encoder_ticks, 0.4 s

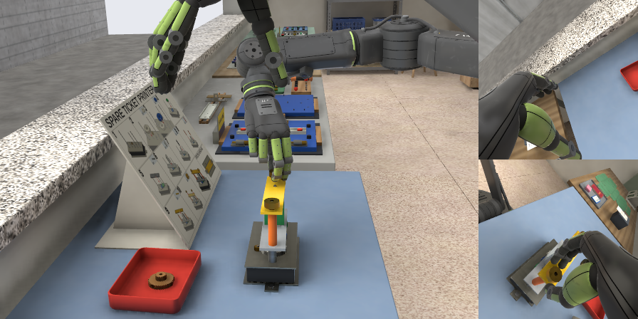R joints 94 54 -99 63 132 -91 -97, 495 -346 154, 0 1 -100, -25 97 1, 32, tips 15 23 124, 24 70 125, 7 70 125, -10 40 66, -22 39 59. L joints 111 20 -72 80 -107 98 -124, 551 66 410, 0 0 -100, -100 0 0, 96, tips 15 12 123, 21 -106 124, 4 -106 125, -13 -107 122, -28 -104 102. Torso joints 417. Base. Camera 503 619 513, 6 -94 -33, -100 -5 -3
3120,2666,926,2766,3544,1015,942,32,15,23,124,24,70,125,7,70,125,-10,40,66,-22,39,59,3309,2281,1224,2955,828,3168,633,96,15,12,123,21,-106,124,4,-106,125,-13,-107,122,-28,-104,102,417,0,0,2048

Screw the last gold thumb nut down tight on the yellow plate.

3143,2483,839,2597,3458,748,435,32,15,24,124,24,69,125,7,71,125,-10,40,66,-21,39,59,3311,2280,1224,2954,829,3170,633,96,15,12,123,21,-106,124,4,-106,125,-13,-107,122,-28,-104,102,415,0,0,2048
